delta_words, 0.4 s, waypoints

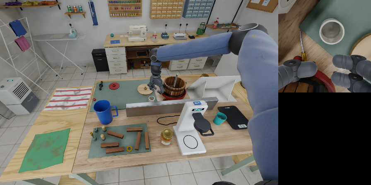R 149 694 750, 12 98 14, -71 -1 70, 22, tips 0 -23 159, 15 21 160, -15 22 160. Base. Head -9 43. Camera 809, 0 69 73, 100 0 0

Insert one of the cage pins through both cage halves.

R right 52 down 56 near 29 tipnear 2 ccw 3 tipleft 5 close 1t500500500i500500500m500500500 B500500500
